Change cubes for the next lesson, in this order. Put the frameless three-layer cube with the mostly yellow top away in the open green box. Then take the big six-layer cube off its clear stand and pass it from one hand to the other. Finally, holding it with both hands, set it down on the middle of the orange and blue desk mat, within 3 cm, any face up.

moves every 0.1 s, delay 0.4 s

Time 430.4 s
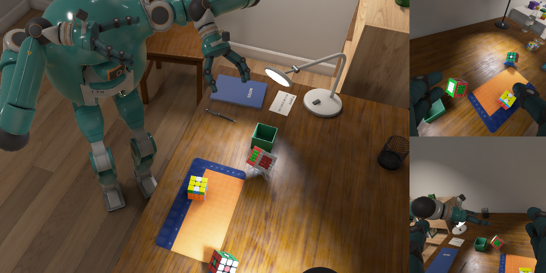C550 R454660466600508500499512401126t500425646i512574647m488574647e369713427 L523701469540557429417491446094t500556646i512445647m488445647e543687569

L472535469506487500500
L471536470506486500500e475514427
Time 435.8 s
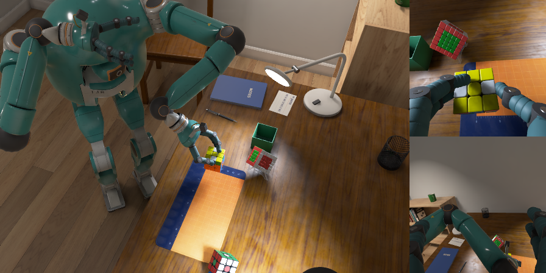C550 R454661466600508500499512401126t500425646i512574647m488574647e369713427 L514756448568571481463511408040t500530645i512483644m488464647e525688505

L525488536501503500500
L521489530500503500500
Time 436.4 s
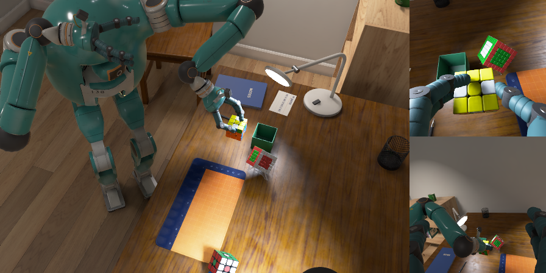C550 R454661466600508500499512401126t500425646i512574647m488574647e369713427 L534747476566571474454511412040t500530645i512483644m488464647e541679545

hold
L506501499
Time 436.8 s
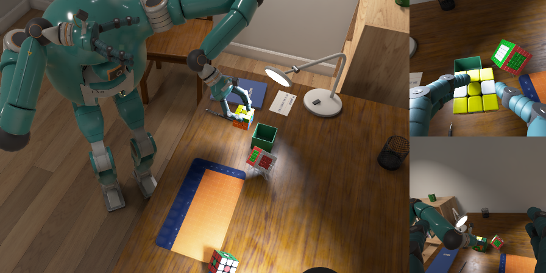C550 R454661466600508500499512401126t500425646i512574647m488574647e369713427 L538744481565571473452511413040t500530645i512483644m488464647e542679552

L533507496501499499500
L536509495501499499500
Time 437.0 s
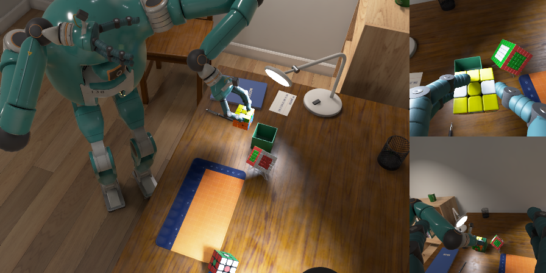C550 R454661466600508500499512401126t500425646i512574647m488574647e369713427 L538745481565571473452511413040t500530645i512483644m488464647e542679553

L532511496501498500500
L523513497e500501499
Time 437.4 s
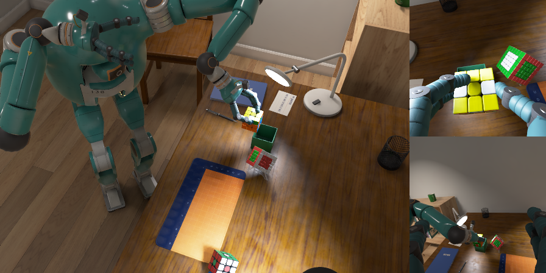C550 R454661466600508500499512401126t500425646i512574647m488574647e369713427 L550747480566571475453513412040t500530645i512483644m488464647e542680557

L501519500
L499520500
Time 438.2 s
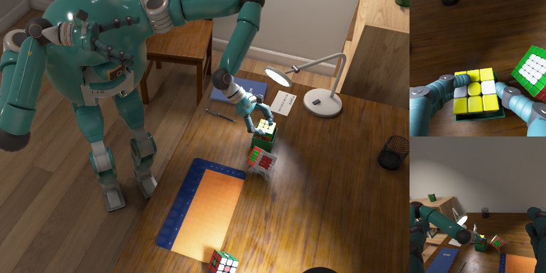C550 R454661466600508500499512401126t500425646i512574647m488574647e369713427 L558762479567571476455513412040t500530645i512483644m488464647e543685552

Lt500489498m500517497
L500501500t500496499m500506499
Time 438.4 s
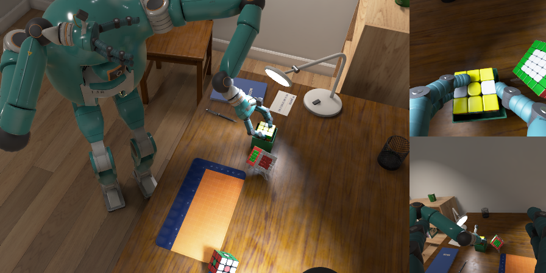C550 R454661466600508500499512401126t500425646i512574647m488574647e369713427 L559763479567571476455513412040t500530645i512483644m488464647e543685552

Lt500501500i500499500m500499500
Lt500502500i500498500m500498500
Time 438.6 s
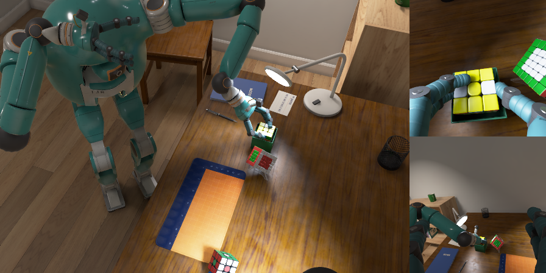C550 R454661466600508500499512401126t500425646i512574647m488574647e369713427 L559764479567571476455513412040t500530645i512483644m488464647e543685552

Lt500503500i500496500m500497500
L499500500t500505500i500495500m500497500
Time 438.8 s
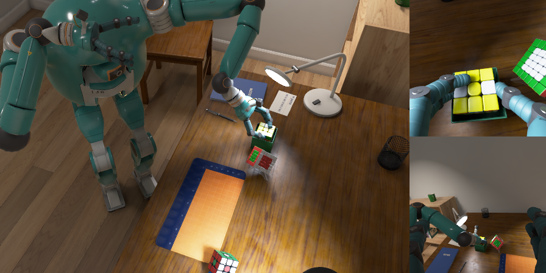C550 R454661466600508500499512401126t500425646i512574647m488574647e369713427 L559764479567571476455513412040t500530645i512483644m488464647e543685552

L498496501t500514500i500479502m500489499
L497490501t500521500i500471503m500482500
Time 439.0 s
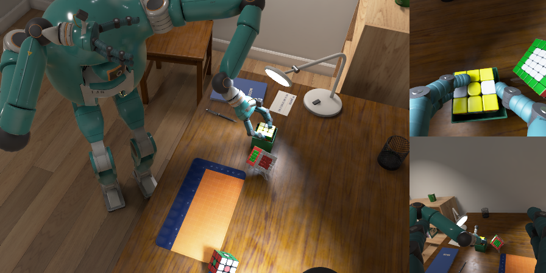C550 R454661466600508500499512401126t500425646i512574647m488574647e369713427 L559764479567571476455513412042t500531645i512482644m488462647e543685552

L496483501501501500500t500520500i500470502m500482499
L494479501502503499500m500490500
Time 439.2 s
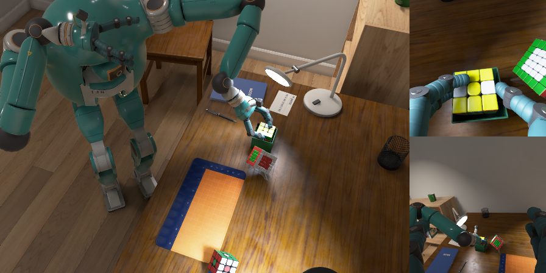C550 R454661466600508500499512401126t500425646i512574647m488574647e369713427 L559764479567571476455513412045t500532645i512480644m488461647e543685552

L493480500504505498500i500490500m500499500
L493484498506508497500m500502500
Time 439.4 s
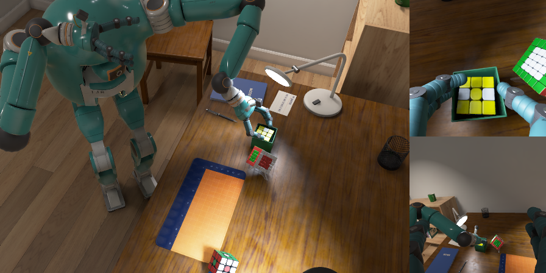C550 R454661466600508500499512401126t500425646i512574647m488574647e369713427 L558763479567571476455513412060t500540645i512470645m488455647e543685553

L494491495508512496500i500498500
L496496493509514495500e499495497
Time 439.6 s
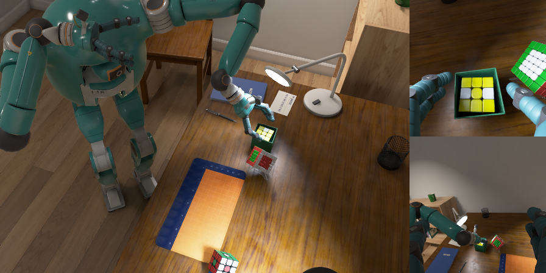C550 R454661466600508500499512401126t500425646i512574647m488574647e369713427 L557759479566571476454514412089t500553645i512451647m488443647e543683554

L496499492510515495500
L496501493511515495500
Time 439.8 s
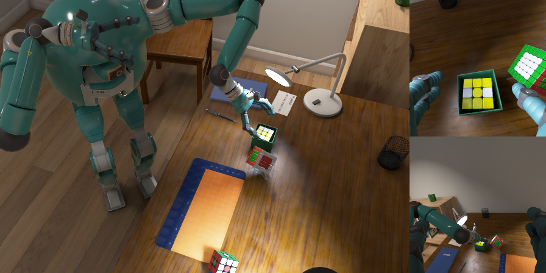C550 R454661466600508500499512401126t500425646i512574647m488574647e369713427 L555755479566571475450518415095t500556645i512446647m488443647e543682555

L496502493511515495500
L496501493510515495500
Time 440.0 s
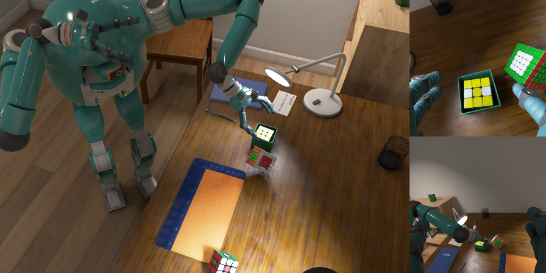C550 R454661466600508500499512401126t500425646i512574647m488574647e369713427 L554753478566570473443525422095t500556645i512445647m488444647e543681554

L496500493510515496500
L496500492510515496500
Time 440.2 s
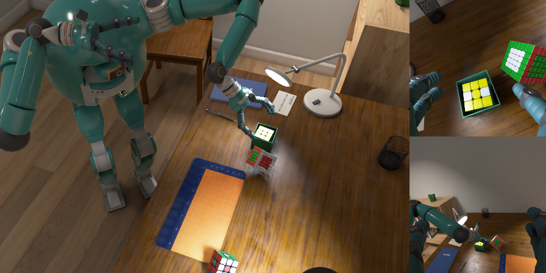C550 R454661466600508500499512401126t500425646i512574647m488574647e369713427 L553753476566570471435533431095t500557645i512445647m488444647e542681553

L497501492510515495500
L496501493511515495500
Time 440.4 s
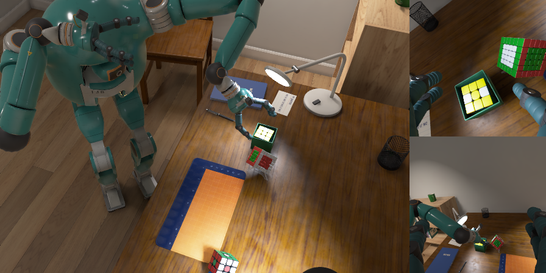C550 R454661466600508500499512401126t500425646i512574647m488574647e369713427 L552754475565570470429541442095t500557645i512445647m488444647e542681553

L496501493511515495500
L496501493510515495500
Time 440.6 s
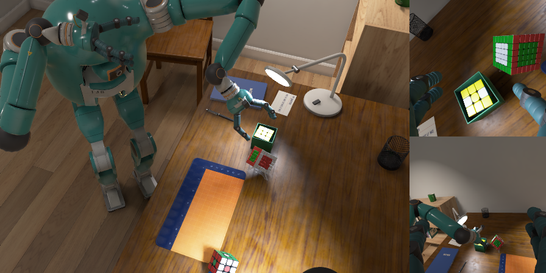C550 R454661466600508500499512401126t500425646i512574647m488574647e369713427 L551753473563570468425547454095t500557645i512445647m488444647e542681552

L496501493510515495500
L496500492510515495500
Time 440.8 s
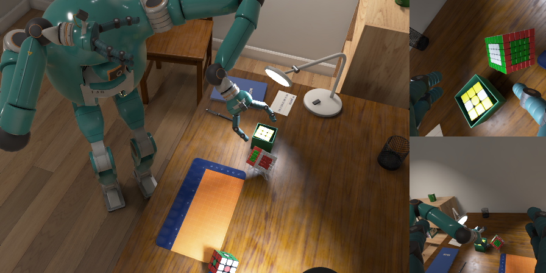C550 R454661466600508500499512401126t500425646i512574647m488574647e369713427 L551754471562570466422553466095t500557645i512445647m488444647e542681551

L497500492511515495500e498495493
L497501493511515495500
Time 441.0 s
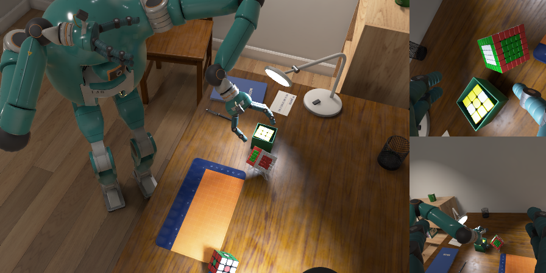C550 R454661466600508500499512401126t500425646i512574647m488574647e369713427 L550754470561571465421558480095t500557645i512445647m488444647e542680550

L496501493510515495500
L496501493510515496500
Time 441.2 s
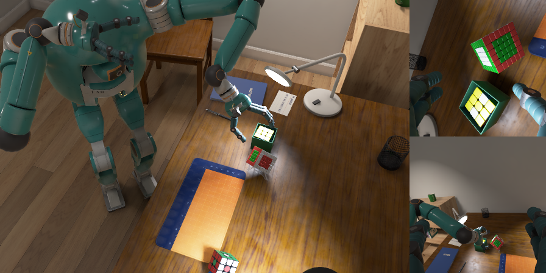C550 R454661466600508500499512401126t500425646i512574647m488574647e369713427 L549754468560572463422562494095t500557645i512445647m488444647e542680549

L496500492511515496500
L496500493511515495500
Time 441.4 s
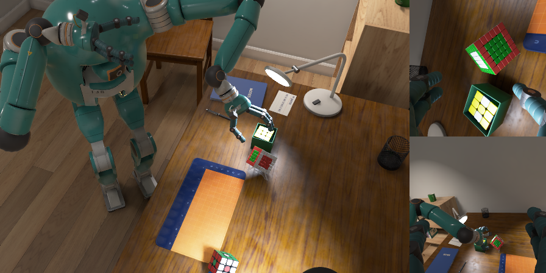C550 R454660466600508500499512401126t500425646i512574647m488574647e369713427 L548754466558572463424565508095t500557645i512445647m488444647e542679548

L496501493510515495500
L496500492510515495500
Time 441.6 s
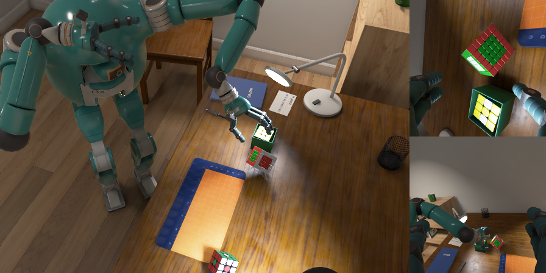C550 R454661466600508500499512401126t500425646i512574647m488574647e369713427 L547755465556573462428566521095t500557645i512445647m488444647e541679547

L497500492510515495500
L497500492510515495500
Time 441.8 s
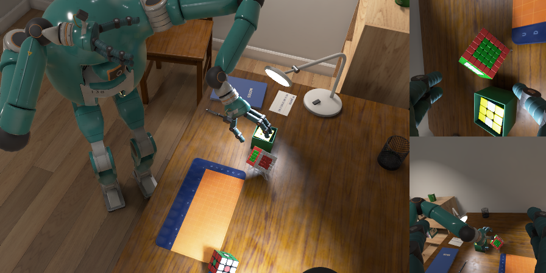C550 R454661466600508500499512401126t500425646i512574647m488574647e369713427 L546755463554575462434566535095t500557645i512445647m488444647e541678546

L496501493510514495500
L497501494509513496500e497494493
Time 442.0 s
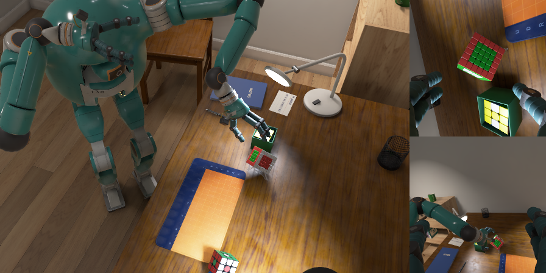C550 R454661466600508500499512401126t500425646i512574647m488574647e369713427 L545755461553576461441565547095t500557645i512445647m488444647e541678544

L498500495507510497500
L498500496505507498500
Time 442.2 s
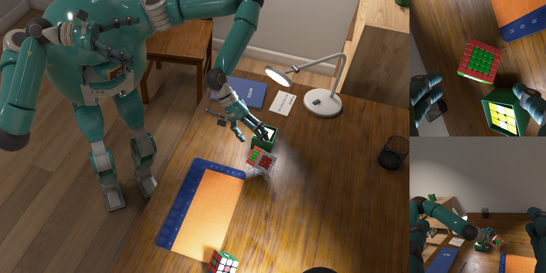C550 R454661466600508500499512401126t500425646i512574647m488574647e369713427 L545755460551577461449563558095t500557645i512445647m488444647e540677543

hold
L500500500501501500500
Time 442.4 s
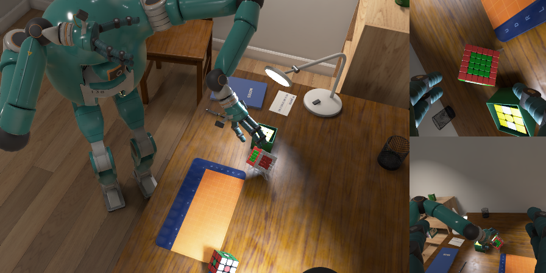C550 R454661466600508500499512401126t500425646i512574647m488574647e369713427 L544755458550577462456561566095t500557645i512445647m488444647e540677542

hold
hold
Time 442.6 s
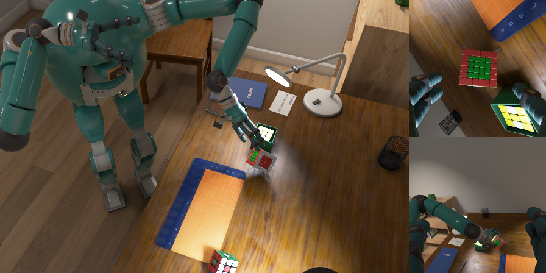C550 R454661466600508500499512401126t500425646i512574647m488574647e369713427 L543755457549579462464558573095t500557645i512445647m488444647e539675540

L502504498t500496500i500504500m500504500
L505508496t500495500i500505500
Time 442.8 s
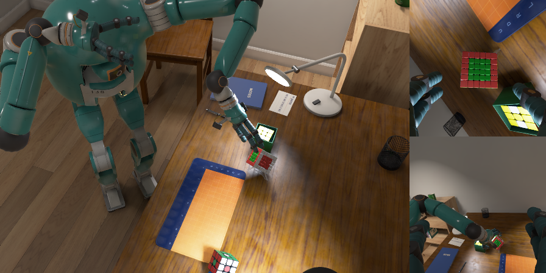C550 R454661466600508500499512401126t500425646i512574647m488574647e369713427 L543755457548579462466557575095t500557645i512445647m488444647e539675540

L509514493m500505500
L512519490499500500500t500499500i500501500m500501500
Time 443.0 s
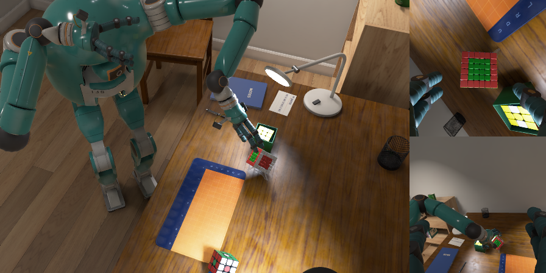C550 R454661466600508500499512401126t500425646i512574647m488574647e369713427 L543755457548579462466557575095t500557645i512445647m488444647e539675540

L513522489t500493500i500505500m500505500
L513521489499499499500t500501500i500502500m500501500
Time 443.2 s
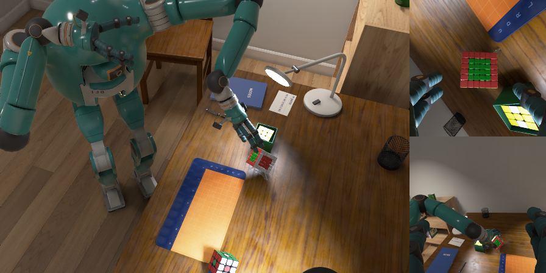C550 R454661466600508500499512401126t500425646i512574647m488574647e369713427 L544756456548579462466557575092t500555645i512446647m488446647e539676539

L511518490t500494500i500507500m500507500
L509513493t500502500i500499500m500499500
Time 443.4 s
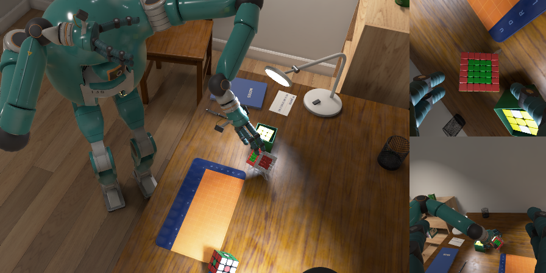C550 R454661466600508500499512401126t500425646i512574647m488574647e369713427 L546760455548579462466557575086t500552645i512449647m488448647e539678537

L505507496i500498500m500499500
hold
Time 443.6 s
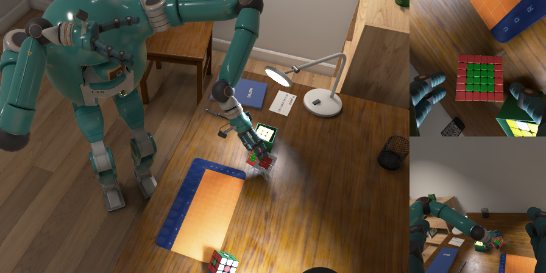C550 R454661466600509500499512401126t500425646i512574647m488574647e369713427 L549764452548579462466557574082t500550645i512451647m488450647e539680534

hold
hold
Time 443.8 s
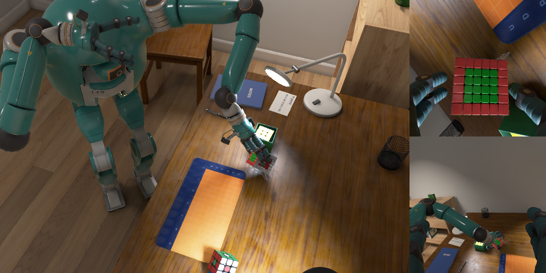C550 R454661466600509500499512401126t500425646i512574647m488574647e369713427 L551768450549578462465558574079t500549645i512453647m488452647e539682532

Lt500491500i500509500m500508500
Lt500487500i500512500m500512500
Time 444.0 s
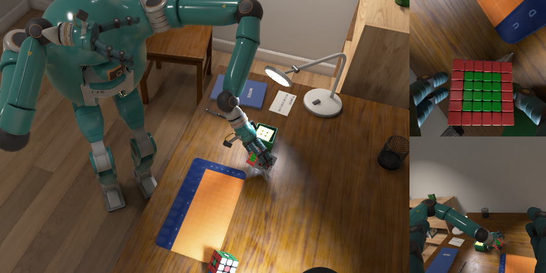C550 R454661466600508500499512401126t500425646i512574647m488574647e369713427 L552769450549578462465558574082t500550645i512451647m488451647e539683531

Li500512500m500512500
Li500512500m500512500
Lt500508500i500512500m500512500
